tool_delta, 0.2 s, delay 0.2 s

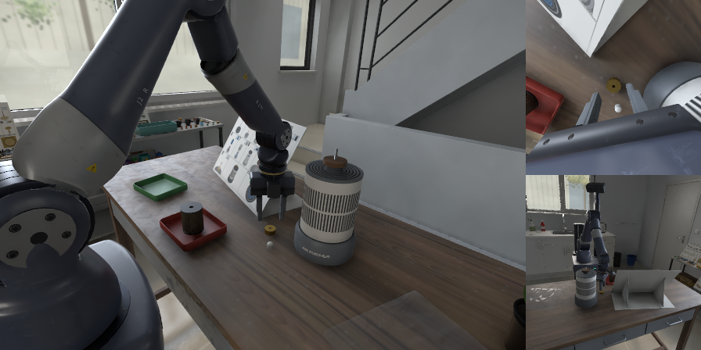R 31 383 606, 0 100 0, 100 0 9, 48. Base. Camera 438, 1 40 92, 100 -3 0

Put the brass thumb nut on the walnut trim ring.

R501501524500500500500 B500500500
